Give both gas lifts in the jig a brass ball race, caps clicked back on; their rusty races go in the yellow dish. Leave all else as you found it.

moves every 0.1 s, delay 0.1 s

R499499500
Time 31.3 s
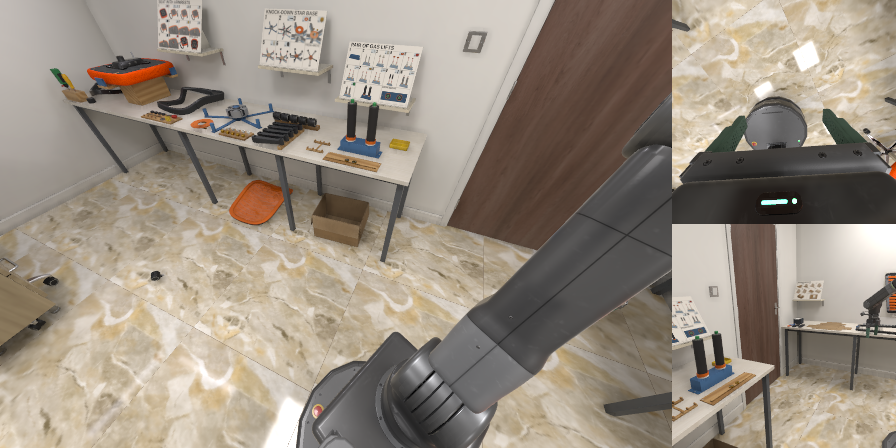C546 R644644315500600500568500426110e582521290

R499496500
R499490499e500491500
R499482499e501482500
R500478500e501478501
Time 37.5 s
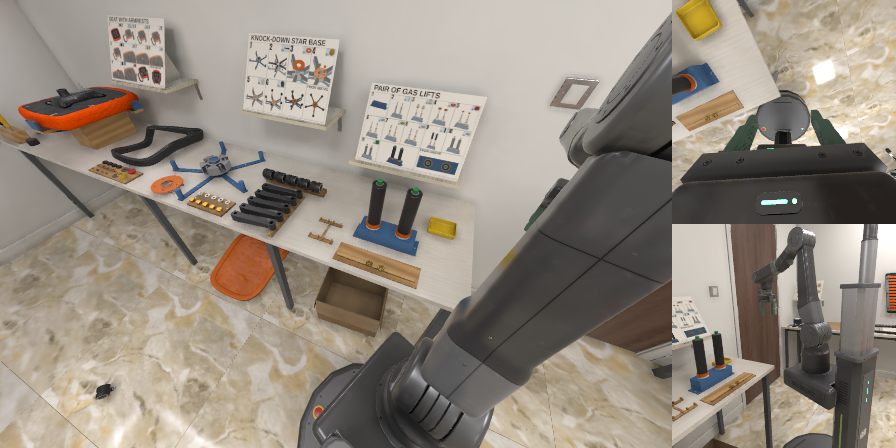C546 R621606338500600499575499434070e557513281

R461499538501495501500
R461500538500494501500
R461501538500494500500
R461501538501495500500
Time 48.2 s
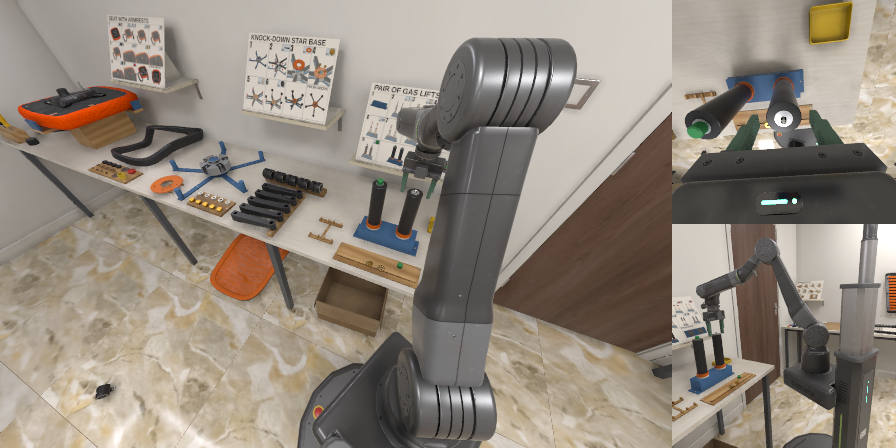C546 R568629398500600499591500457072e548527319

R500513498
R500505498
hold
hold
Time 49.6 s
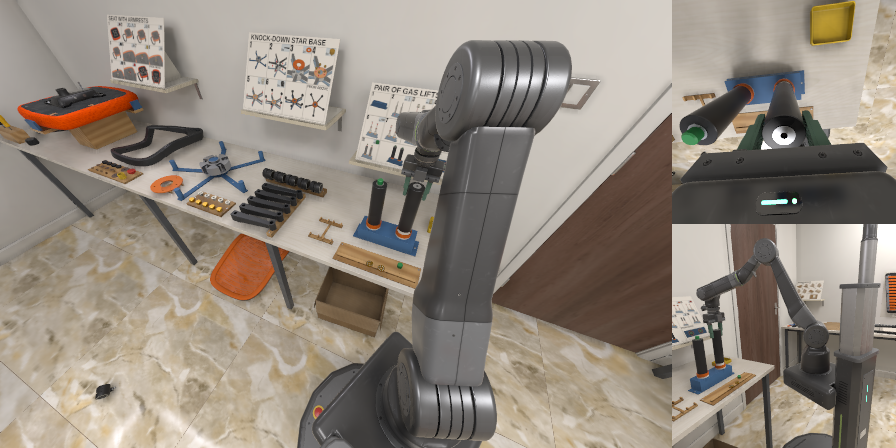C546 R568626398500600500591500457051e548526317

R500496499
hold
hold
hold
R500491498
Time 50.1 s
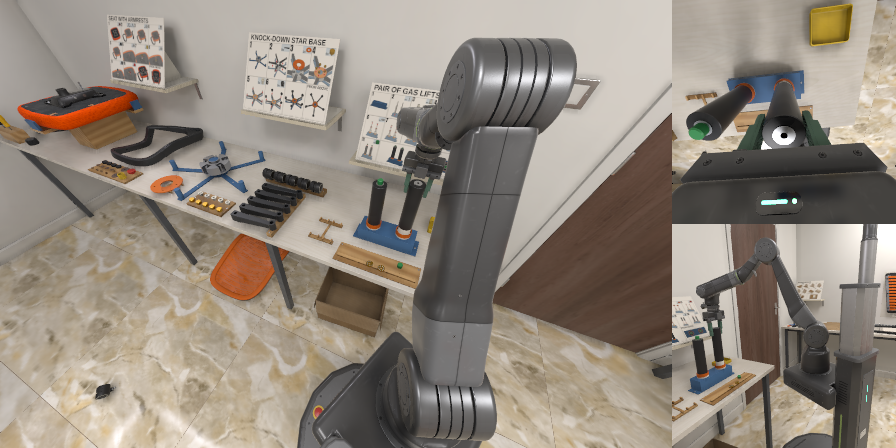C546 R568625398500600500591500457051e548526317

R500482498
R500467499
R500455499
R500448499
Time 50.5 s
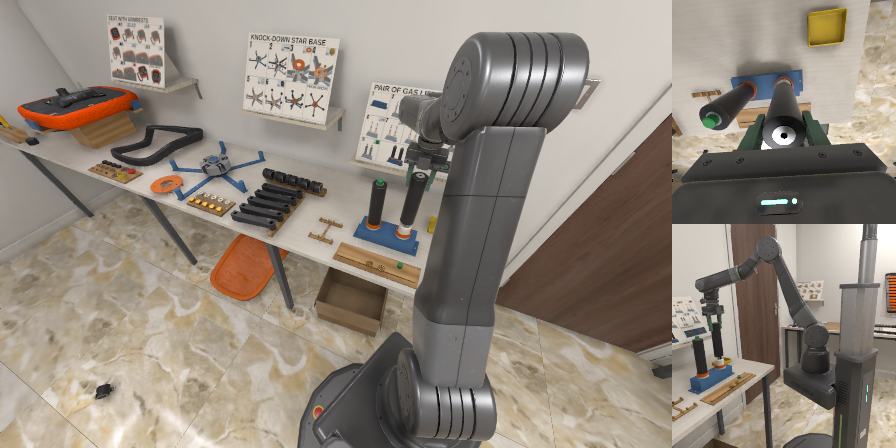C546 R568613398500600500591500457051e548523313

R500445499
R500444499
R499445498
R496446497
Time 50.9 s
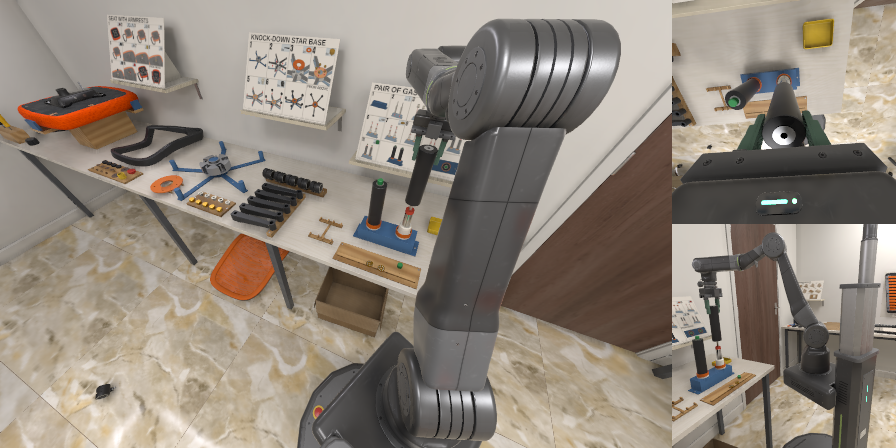C546 R568589398500600500591500457051e547521308

R491450497
R484462495
R477476493
R466487490
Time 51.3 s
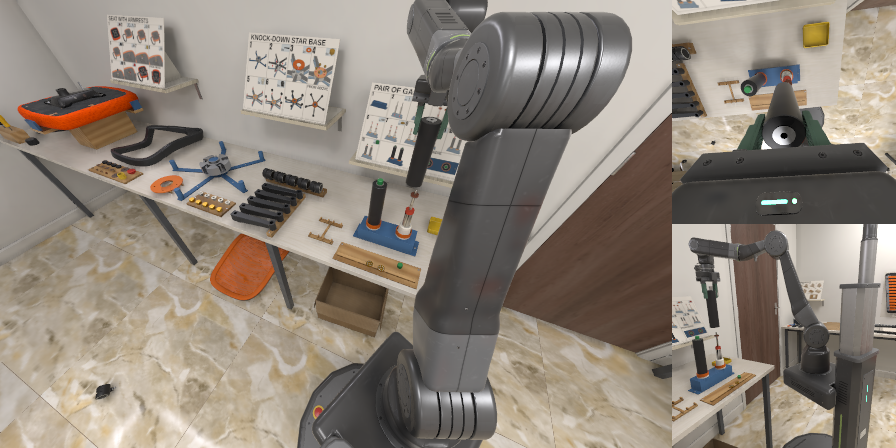C546 R560573396500600500590500457051e545520305

R457495487
R451498485
R450498485
R453500486
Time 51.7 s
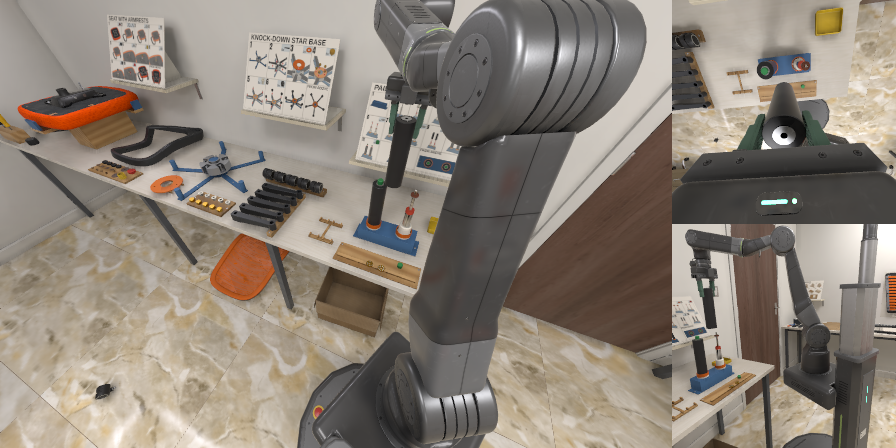C546 R539573390500600500591500457051e540517298

R459505488
R467517490
R475529492
R485541495
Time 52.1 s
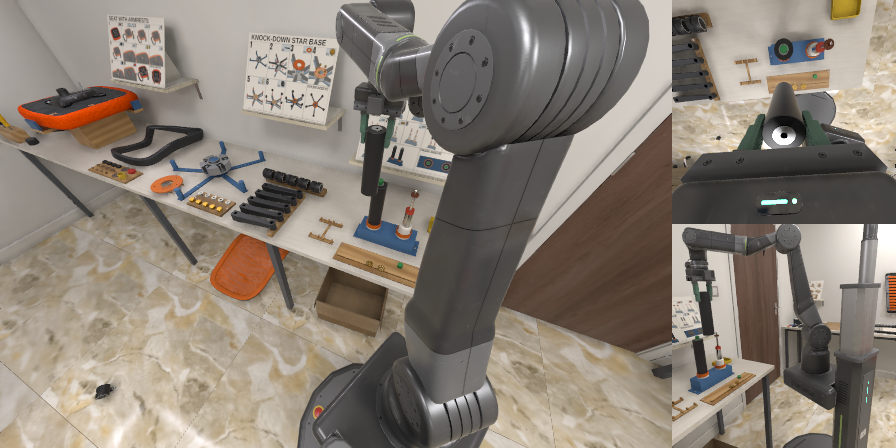C546 R525583387500600501591500457051e536516295

R492548497
R497552498
R499552498
R501551498
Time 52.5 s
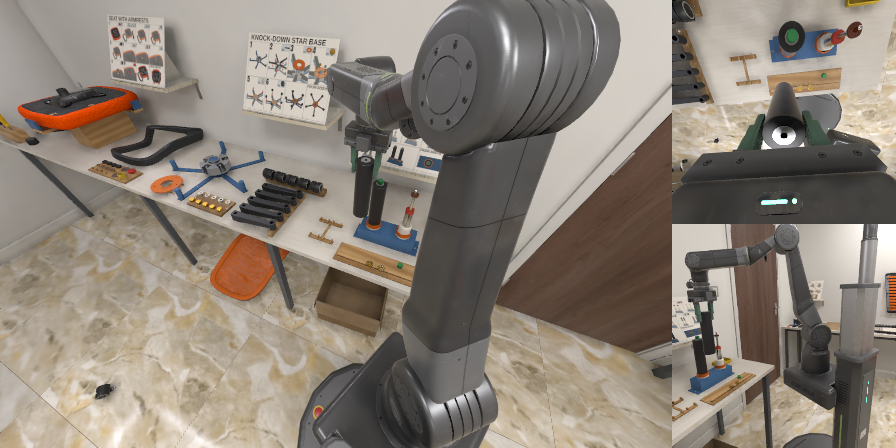C546 R523604387500600501591500457051e534518298

R501551498
R501551499
R500551499
R501551499
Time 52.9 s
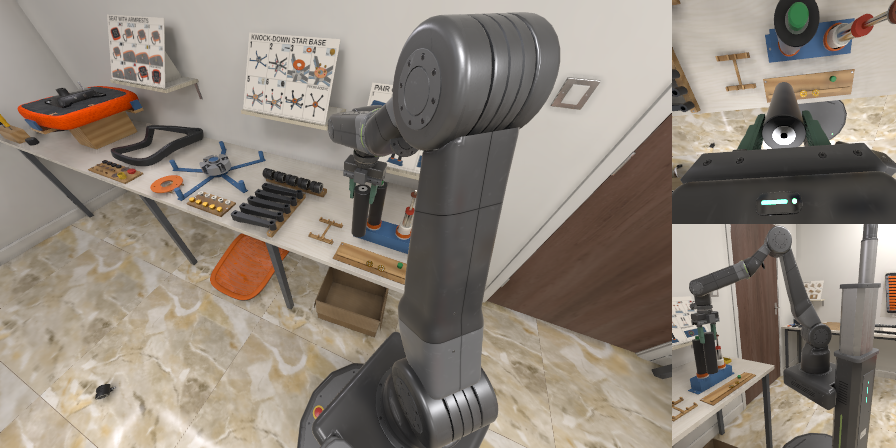C546 R523628387500600501591500457051e531522307

R501549498
R501540498
R500529499
R500518499
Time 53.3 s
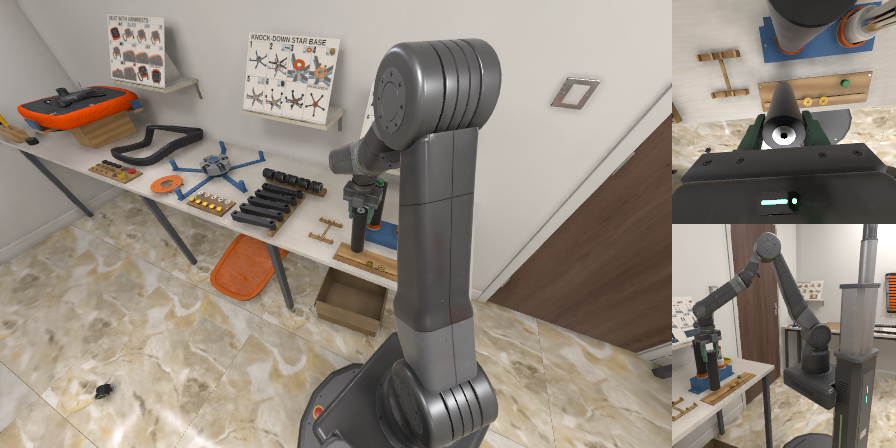C546 R524647386500600500591500457051e528527316

R500511499
R500505498
R501502498500500500513
R501500499
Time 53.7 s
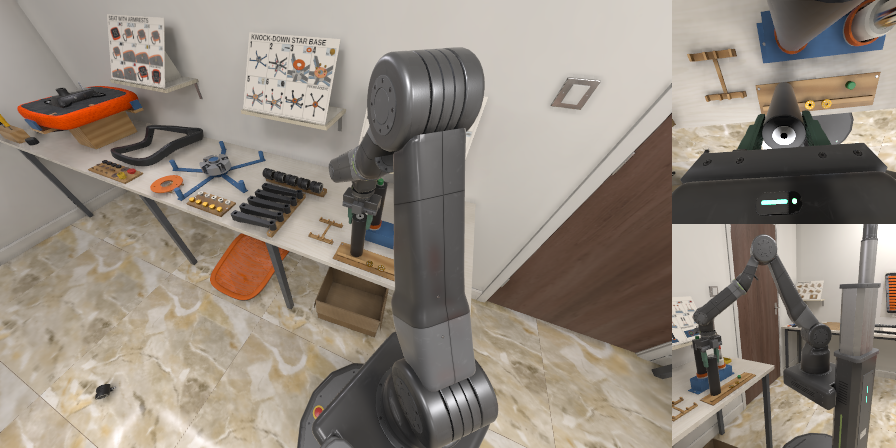C546 R523650387500600501591500458051e528528318

hold
R500500499
hold
hold
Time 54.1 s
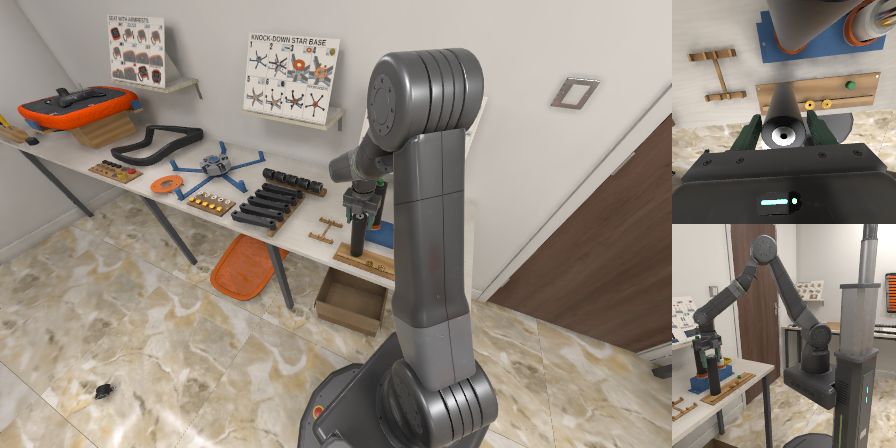C546 R523650387500600500591500457064e528528319

hold
R501493499
R501485499
R500473499
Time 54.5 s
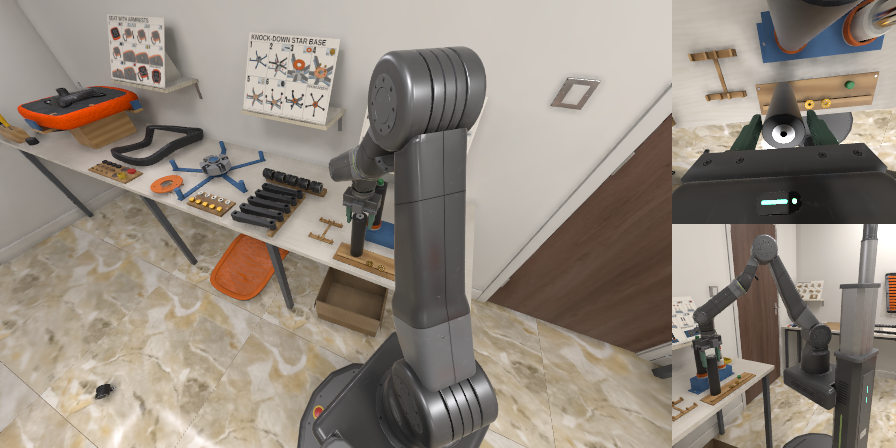C546 R524646386500600500591500457064e528527317

R501462500
R507454501
R515454502499500500482
R525459506
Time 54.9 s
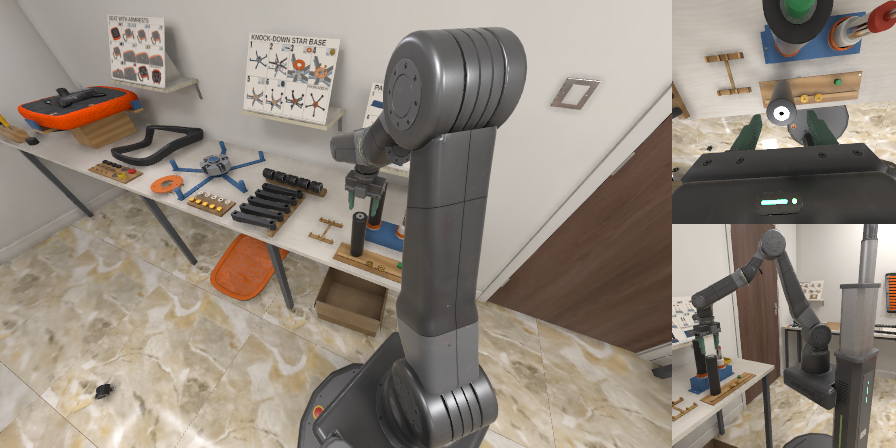C546 R527629387500600500591500458064e532522308

R534465509500500500500
R542474510
R546481510
R548488511
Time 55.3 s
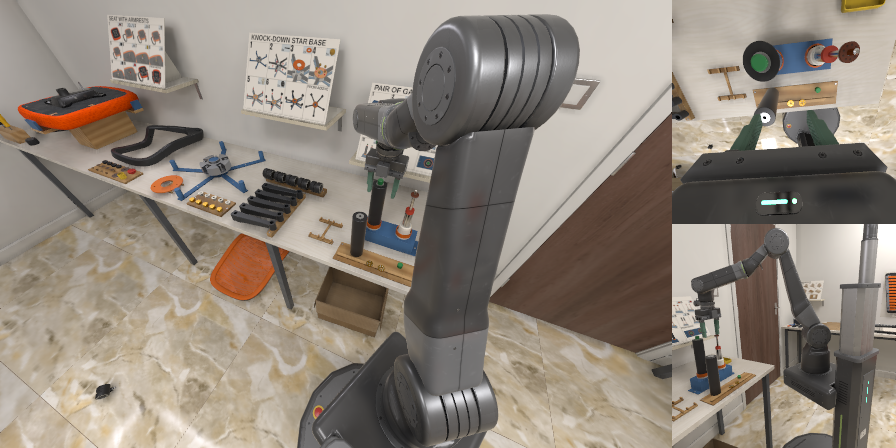C546 R544617392500600500591500458064e539521307

R549492511
R547496511
R541498509
R530499507
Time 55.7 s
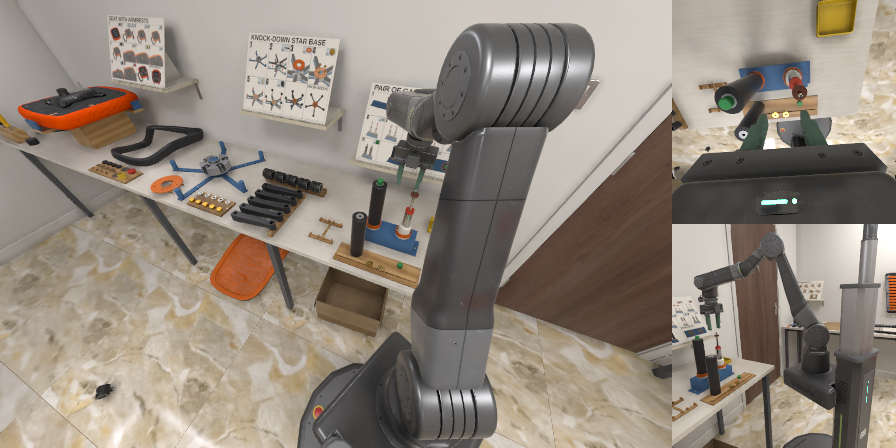C546 R563615397500600500591500458046e546523312

R518500504
R508499501
hold
R500499498
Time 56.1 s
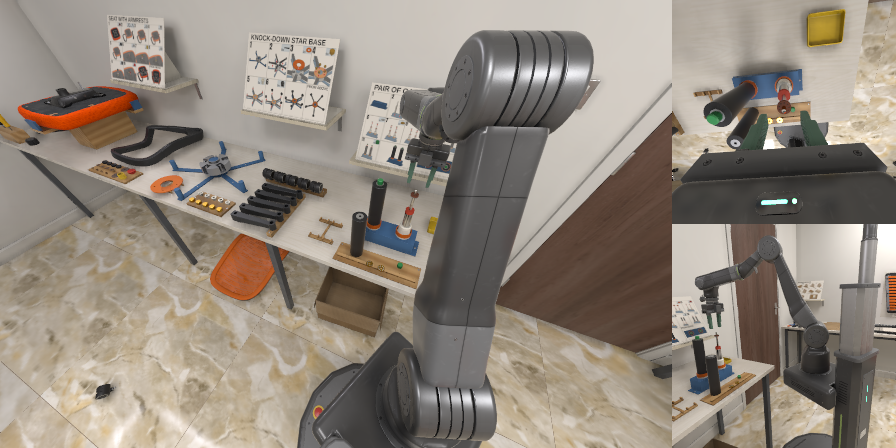C546 R568615398500600500591500458046e548524314

hold
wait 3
R500505499
R500512499
R500518499
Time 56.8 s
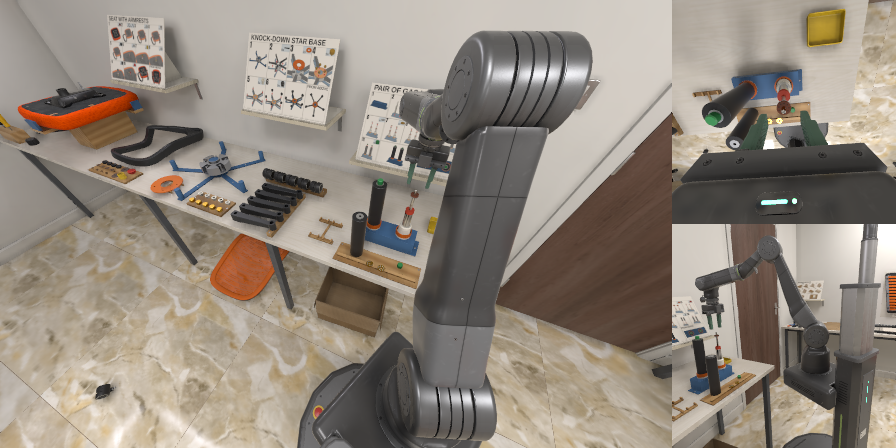C546 R568618398500600500591500458046e548524315

R500521498
R500517498
R500511498
R500506499
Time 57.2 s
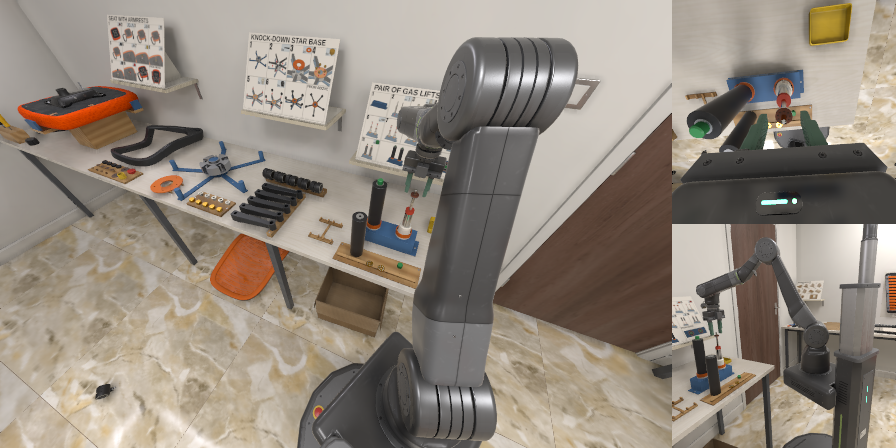C546 R568626398500600500591500458046e548526317

hold
R500500499
R500499498500500500474
hold
R500499499
hold
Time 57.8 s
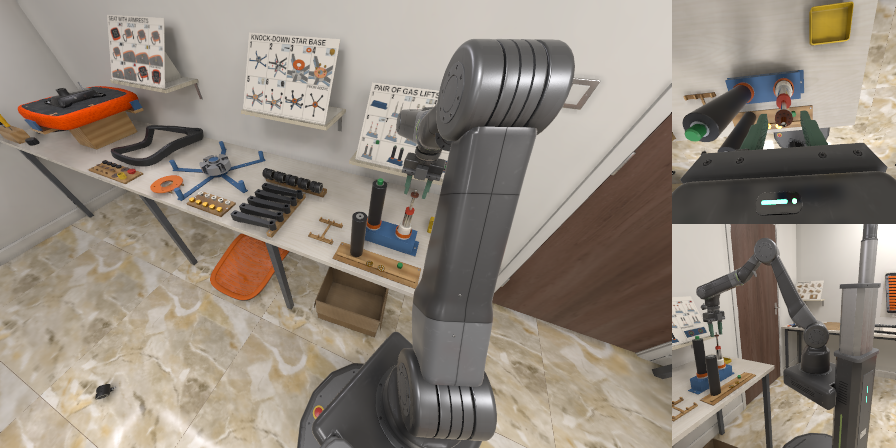C546 R568626398500600500591500458043e548526318

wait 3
R500499499500500500494
hold
hold
R500496498
R500492498
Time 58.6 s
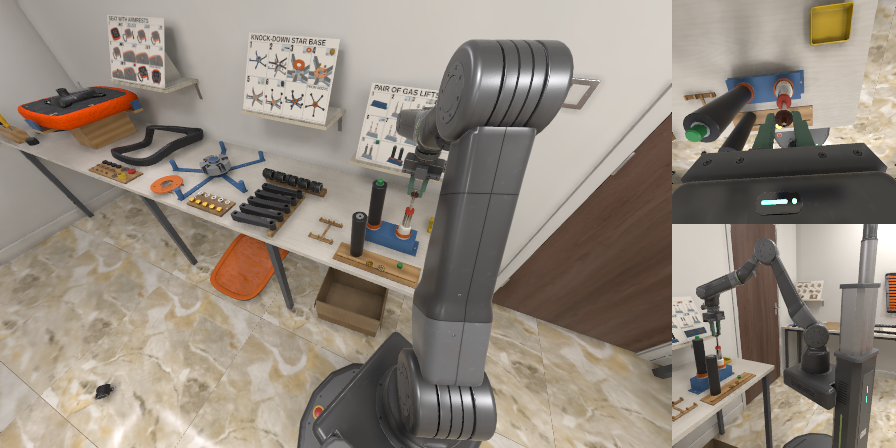C546 R568626398500600500591500458025e548526317

R500490498
R500491499
R500494499
hold
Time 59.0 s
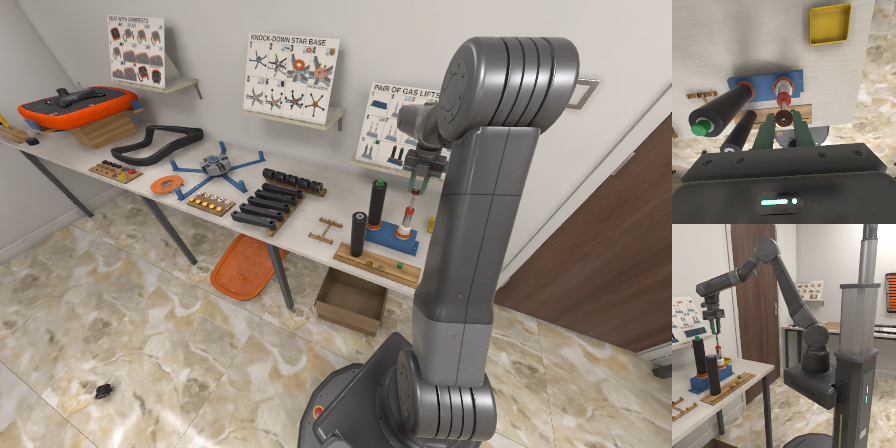C546 R568623398500600500591500458025e548525316

hold
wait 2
R500502499
R500505499
R500507499
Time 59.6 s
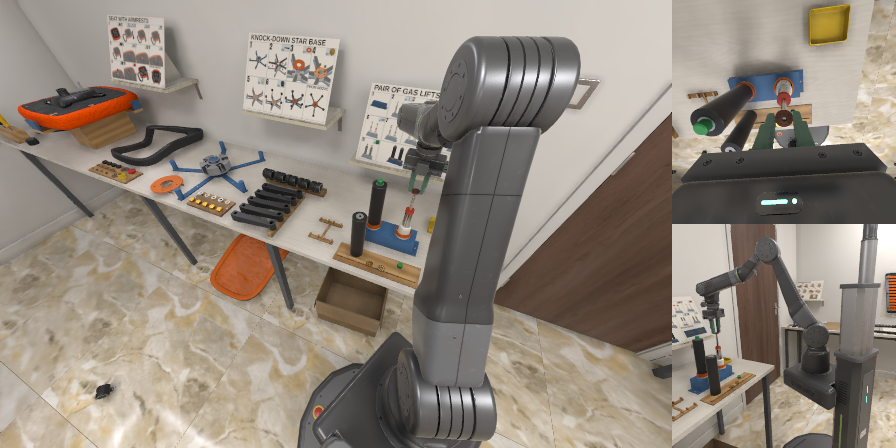C546 R568624398500600500591500458025e548526317

R500507499
R500505499
R500502498501500500510
R500500498501500500508
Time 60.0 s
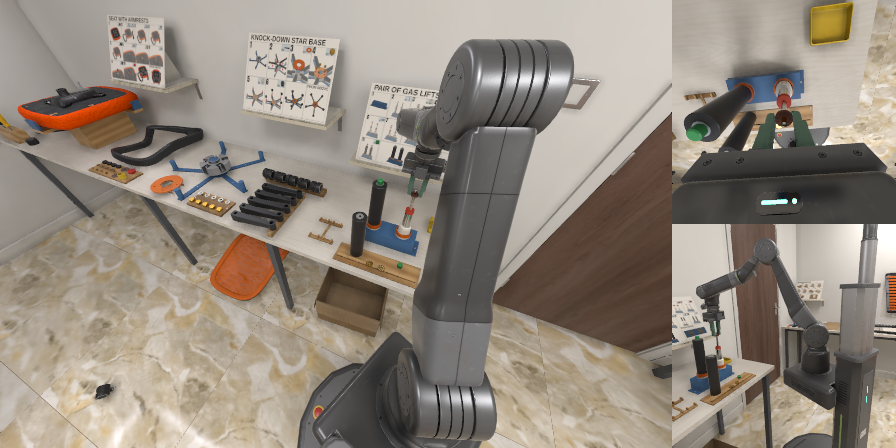C546 R568626398500600500591500458025e548526317

hold
hold
hold
hold
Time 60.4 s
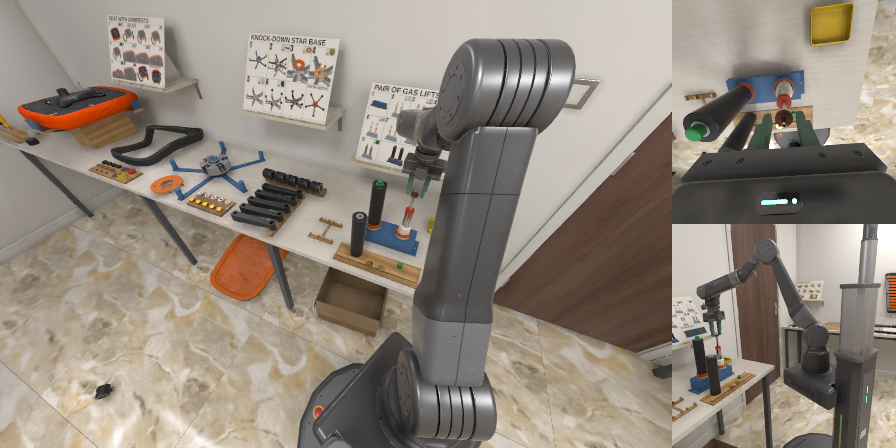C546 R568626398500600500591500458033e548526317

hold
hold
R500499499500500500487
hold
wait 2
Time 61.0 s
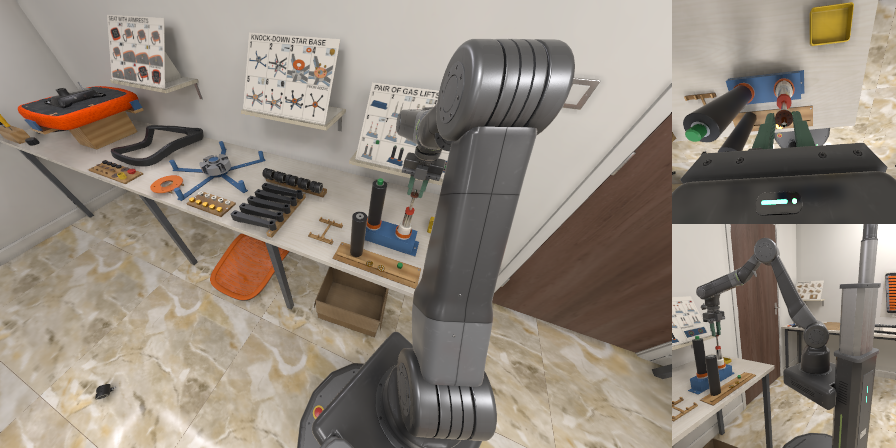C546 R568626398500600500591500458025e548526317

R500499498500500500494
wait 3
R501495499
R501492499
R500490499
R500491499
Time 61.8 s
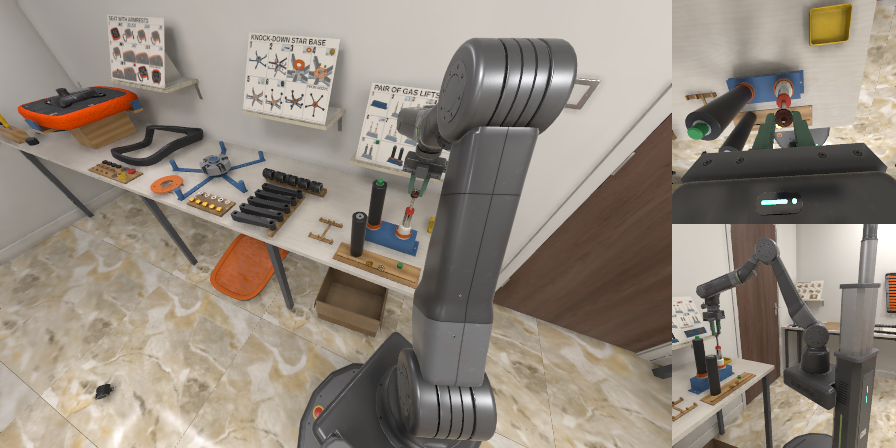C546 R568624398500600500591500457025e548525316

R500494499
hold
hold
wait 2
R500493498
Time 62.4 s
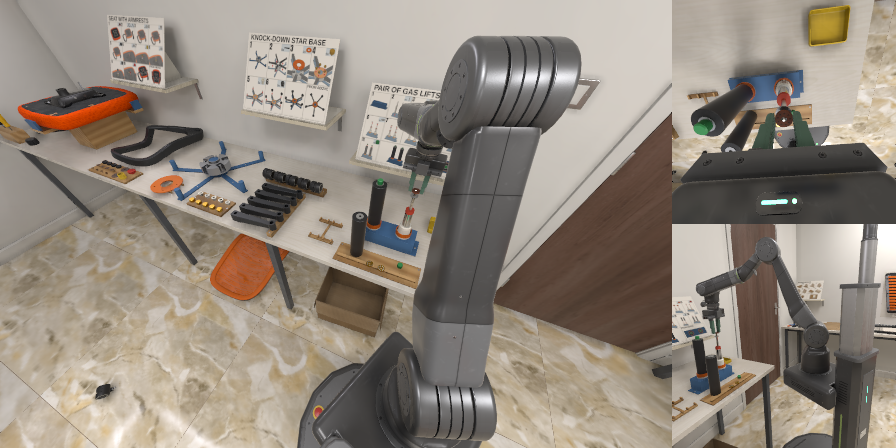C546 R568623398500600500591500458025e548525316

R500485499
R504477500
R510474501
R521478504
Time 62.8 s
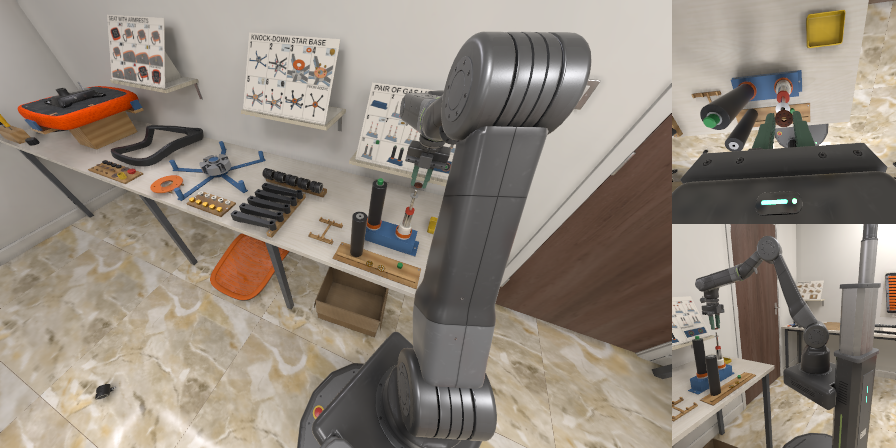C546 R570614398500600500591500458025e549524314

R532485508
R542495511
R547502512
R548511512
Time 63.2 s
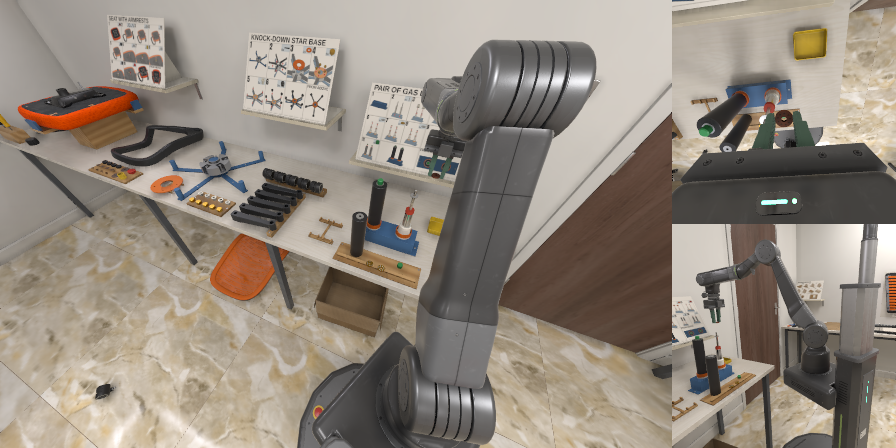C546 R590612404500600500591500458025e555528320

R546518511
R541527510
R534534508
R526541506
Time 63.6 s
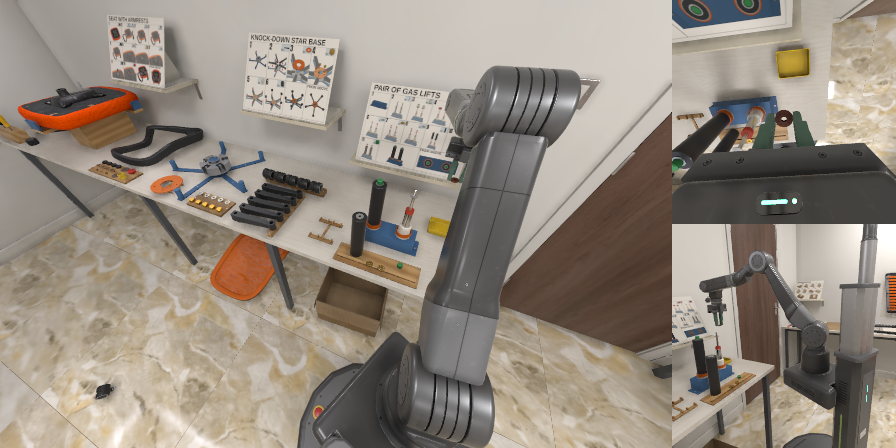C546 R605623408500600500591500458025e565536329

R520545504
R514548502
R509549501
R504550500
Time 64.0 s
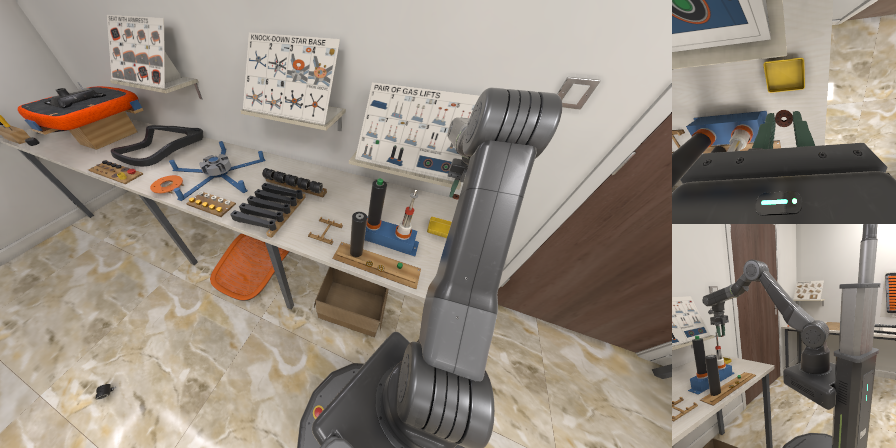C546 R612644410500600500591500458025e570545337

R501550500
R500547499
R500542499
R500529499
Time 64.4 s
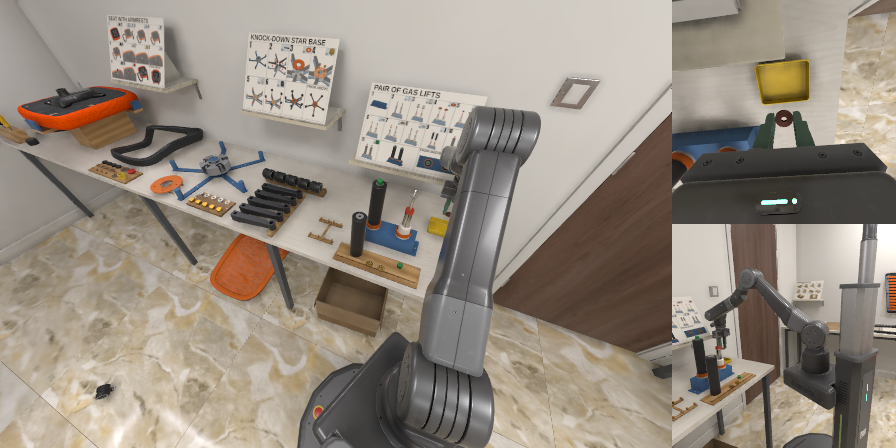C546 R612665410500600500591500458025e573554344

R500517499
R500507498
hold
hold
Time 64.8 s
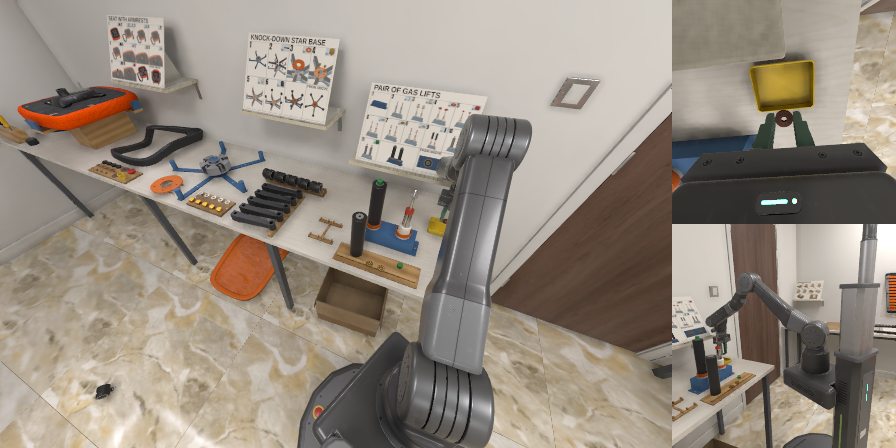C546 R612670410500600500591500458025e573556346

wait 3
R501502503502500499500
R504506508505500498500
R508511514509500497500
R511515519511500495500
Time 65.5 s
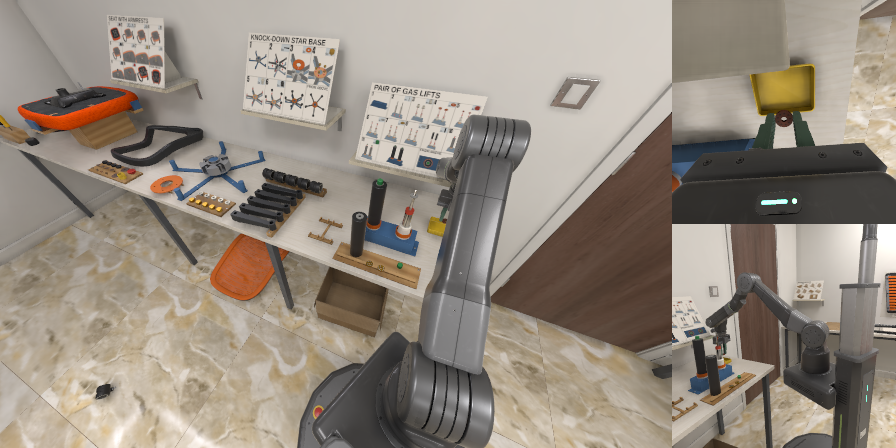C546 R614673414503600507591500458025e574558347

R511517519511500495500
R508516515510500496500
R505518508506500497500
R502521503
